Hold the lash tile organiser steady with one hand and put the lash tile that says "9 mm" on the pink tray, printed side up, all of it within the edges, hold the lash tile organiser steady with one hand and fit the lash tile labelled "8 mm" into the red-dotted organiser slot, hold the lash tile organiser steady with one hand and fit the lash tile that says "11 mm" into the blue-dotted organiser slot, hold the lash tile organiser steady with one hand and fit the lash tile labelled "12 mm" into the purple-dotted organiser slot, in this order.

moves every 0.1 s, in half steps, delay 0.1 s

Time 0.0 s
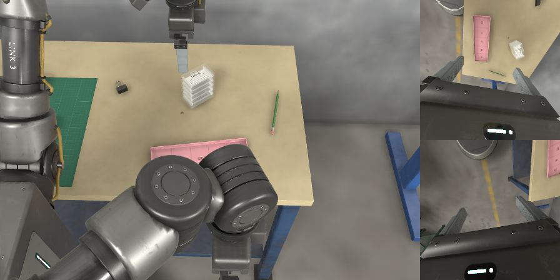C555 R508656306500600500503500600110e450592256 L488660420500600500503500600110e425595409

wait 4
R499504503500504504500 L497508508500516504500
R496510506500508509500 L495516518502534508500
R496516511501514515500 L494526529503552514500e530502494
R496522515502518521500 L492532538504564518500e538506497
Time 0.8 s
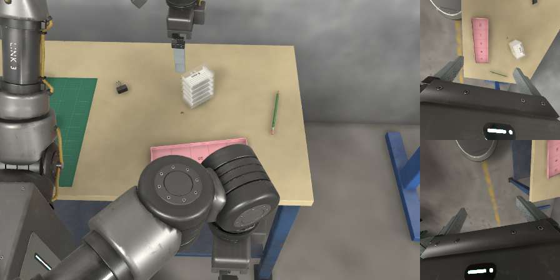C555 R507657306497600500505500600110e451593257 L487662422498600500513500599110e426595408

R495530521504524527500 L490540547511578522500e538508501
R492536524507528532500 L491544554515588522500e531508500
R491536527508532534500e571540476 L491544558517594521500e517504503
R489536528509534536500e573544471 L492542557520594517500
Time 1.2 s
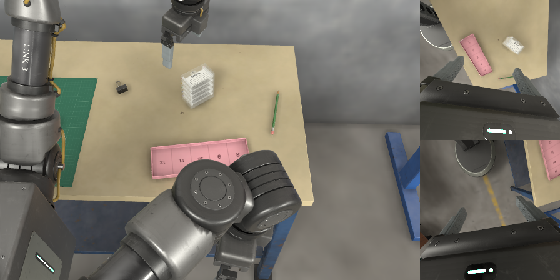C555 R506663310481598504520500598110e461599256 L485669431487599511560499580110e433596408

R490536529513534536500e576550465 L492542557522594514500
R490536534516534537500 L495542558525592510500
R492536538517534534500 L499542556525592506500e451520540
R494540543519534533500 L502542555528592502500e433540564
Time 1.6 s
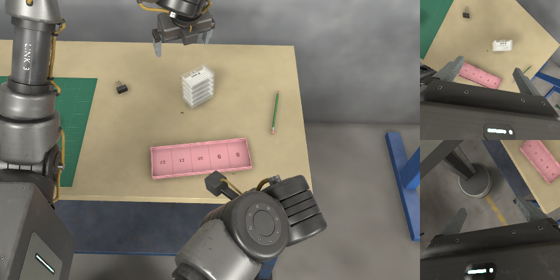C555 R504670316460590519542500591110e475609250 L484678442490594532596500529110e431597410

R494542547522534531500 L503542552525590497500
R496542555524534531500 L505540551525588492500
R496544560525534528500 L506538548524588490500
R497546566527534527500 L506538544522586487500e378592569
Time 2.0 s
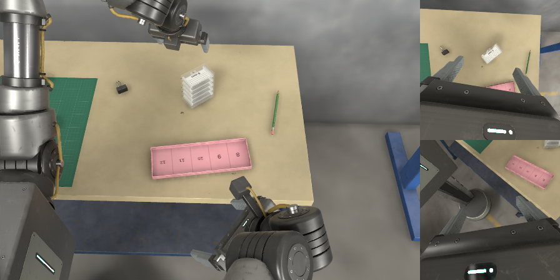C555 R503678326448575541562500578110e490624241 L485686453516587547595500468110e416606423

R499548574528534526500 L506538539519584484500e370602557
R500550578529534523500 L507538537518584482500e372610543
R502550581528534522500 L506536535514584480500e383610529
R504550581529532519500 L505536533512582479500
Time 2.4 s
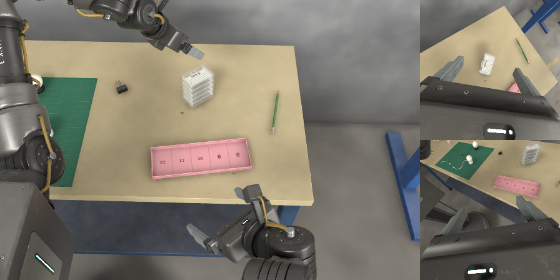C555 R503688340449556565579500562110e501646236 L486694461550578538561500421110e391626435

R505548582529530517500 L502534532506582477500
R503550583529528513500 L501536529505582478500
R504548585528526511500 L497534530502580477500
R503548583528526511500 L495534527499578476500
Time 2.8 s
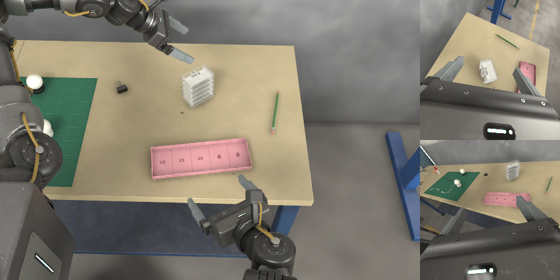C555 R504697356459537583590501544110e504668237 L487701468574567506509499400110e378643439

R505548582527526509500 L494534528496578478500
R502548581529526508500 L493534526494578478500
R504544576527524505500 L492532524490576480500
R503542570524522504500 L490534521488572484500
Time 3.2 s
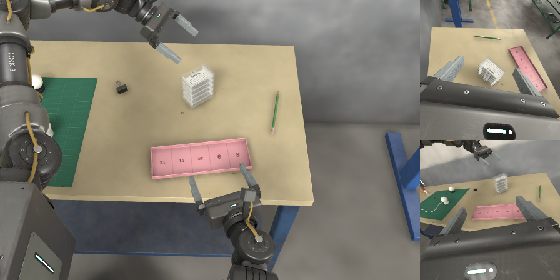C555 R505707372472518594596501529110e502688245 L486708473575555464457500410110e389653446

R504534558521518503500 L495542512487562487500
R501528548517516503500 L500552500488552490500
R501518533512512501500 L504552489493532495500
R499510521509508500500 L505542484
